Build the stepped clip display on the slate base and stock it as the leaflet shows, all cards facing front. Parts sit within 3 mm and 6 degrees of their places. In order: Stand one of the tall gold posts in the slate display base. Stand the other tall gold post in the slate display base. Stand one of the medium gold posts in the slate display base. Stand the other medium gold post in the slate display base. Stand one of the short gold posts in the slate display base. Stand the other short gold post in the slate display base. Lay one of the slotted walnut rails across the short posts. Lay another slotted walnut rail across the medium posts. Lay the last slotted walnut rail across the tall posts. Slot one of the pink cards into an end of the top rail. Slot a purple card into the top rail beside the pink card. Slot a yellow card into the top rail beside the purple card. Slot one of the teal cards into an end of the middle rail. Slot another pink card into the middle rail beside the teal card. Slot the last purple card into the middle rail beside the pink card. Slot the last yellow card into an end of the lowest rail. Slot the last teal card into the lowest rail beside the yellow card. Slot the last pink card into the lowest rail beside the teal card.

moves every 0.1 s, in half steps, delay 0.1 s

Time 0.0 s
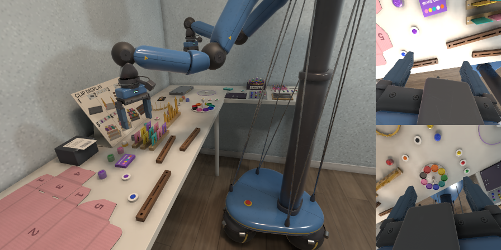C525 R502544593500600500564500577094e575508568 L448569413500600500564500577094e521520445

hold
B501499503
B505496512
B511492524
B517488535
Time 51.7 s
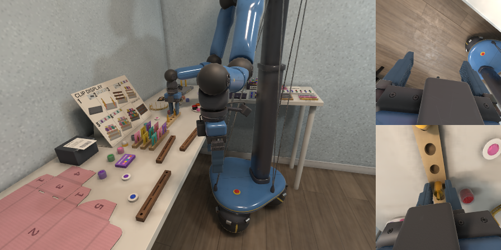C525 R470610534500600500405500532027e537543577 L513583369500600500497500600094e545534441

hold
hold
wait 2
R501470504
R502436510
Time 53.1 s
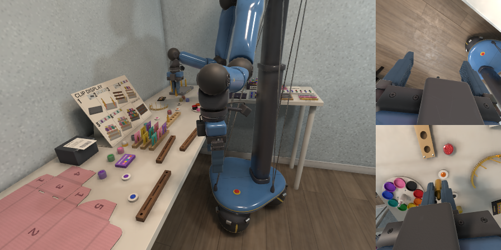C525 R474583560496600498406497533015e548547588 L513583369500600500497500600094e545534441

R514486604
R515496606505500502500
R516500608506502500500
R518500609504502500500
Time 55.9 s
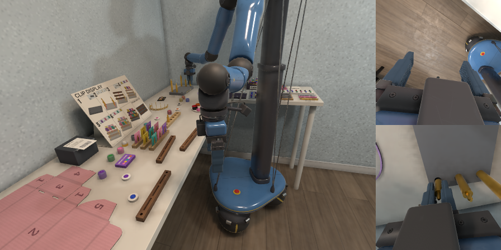C525 R496604698500600500408500540015e539537631 L513583369500600500497500600094e545534441

R500502500
R501508502
R501510502
R503510501
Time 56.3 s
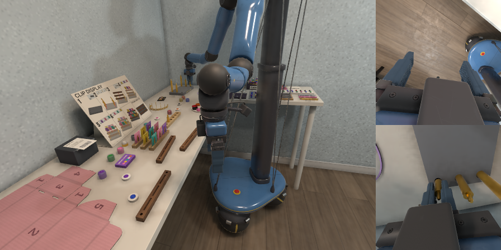C525 R496604698500600500408500540015e539537631 L513583369500600500497500600094e545534441

R502510499
R500510500
R500510500
R500510500
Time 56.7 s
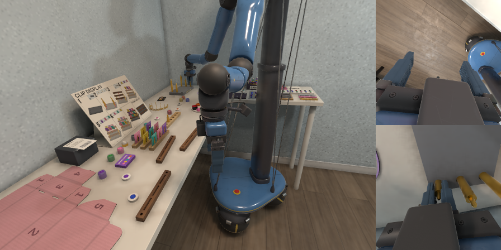C525 R496607698500600500408500540015e539537631 L513583369500600500497500600094e545534441

R500510500
hold
hold
R500502500500500500512
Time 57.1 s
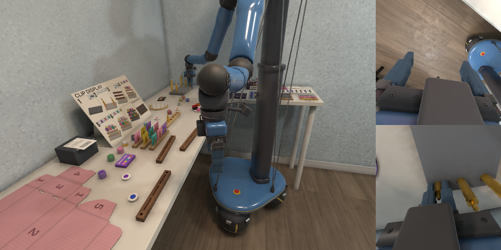C525 R496608698500600500408500540015e538537631 L513583369500600500497500600094e545534441

hold
hold
hold
hold
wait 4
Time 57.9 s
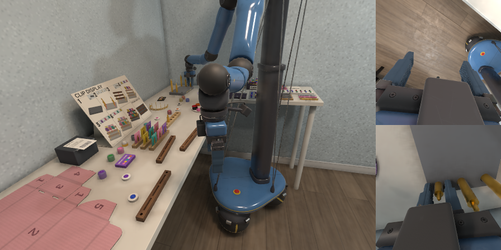C525 R496609698500600500408500540027e538537631 L513583369500600500497500600094e545534441

hold
R500484500
R500454500
R500426494
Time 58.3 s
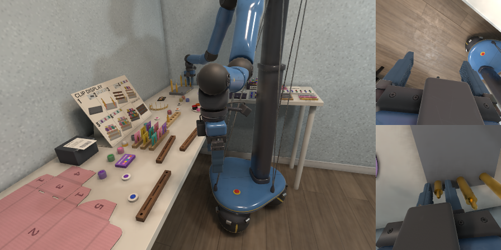C525 R496606698500600500408500540027e539537631 L513583369500600500497500600094e545534441

R498410484
R494418462
R488446430
R483474406
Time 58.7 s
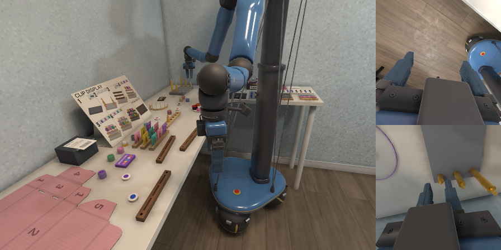C525 R495589692499600501408499540027e540539627 L513583369500600500497500600094e545534441

R481492396497498499500
R480502394
R480504392
R480502394500498500503
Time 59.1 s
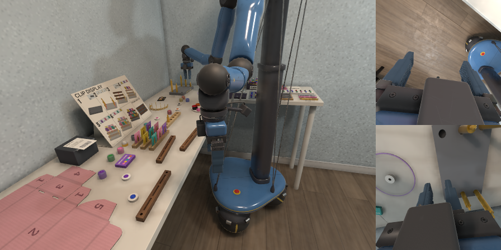C525 R491587669500600500408500539027e544544614 L513583369500600500497500600094e545534441

R480502394
R480502394
R481502396498498501500
R479504397
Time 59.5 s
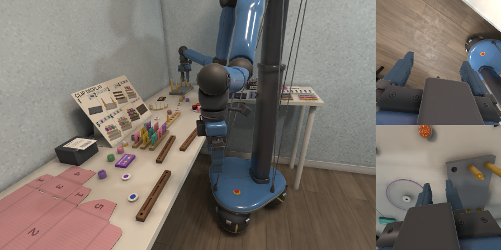C525 R487587646500600501407500538030e550547603 L513583369500600500497500600094e545534441

R479504395
R480502394498498501500
R480502394
R479502395
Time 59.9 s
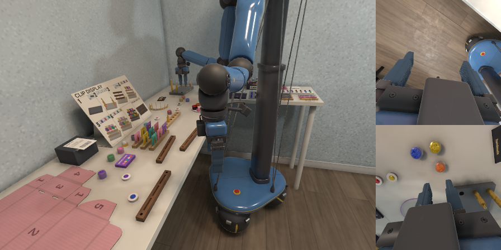C525 R483588622500600501407500536030e555548597 L513583369500600500497500600094e545534441

R479502395
R480502394497498499500
R480502394
R479502395498498501500
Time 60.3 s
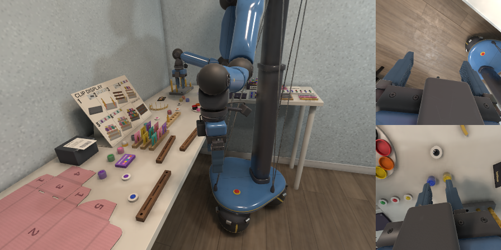C525 R478588599500600500407500536030e556548594 L513583369500600500497500600094e545534441

R479502395
R479502395498498501503
R479502395
R478502393
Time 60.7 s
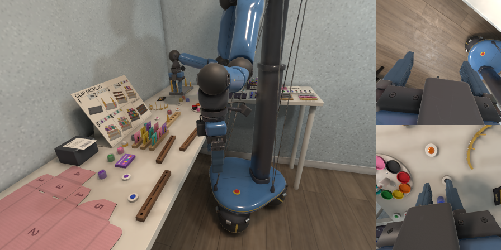C525 R474589576500600500406500534030e551548592 L513583369500600500497500600094e545534441

R478502393500498500500
R479502395
R479500395
R478500393498498501500
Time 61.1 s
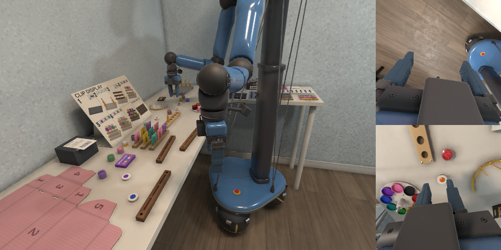C525 R470589553500600501406500534033e543546585 L513583369500600500497500600094e545534441

R480502394
R480502394
R479500395498498501500
R480506398
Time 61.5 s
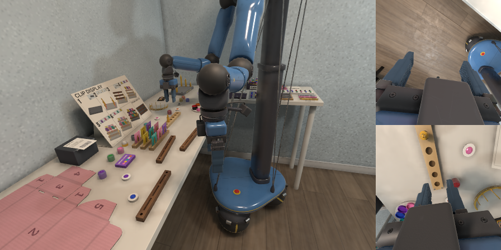C525 R466590529500600501405500533033e533541575 L513583369500600500497500600094e545534441

R482520404
R486532426
R491540461498498501500
R497534486
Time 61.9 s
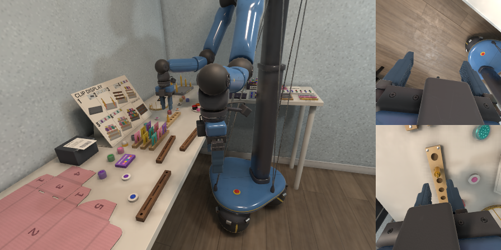C525 R462595511500600501405500532033e524534562 L513583369500600500497500600094e545534441

R499518498
hold
hold
hold
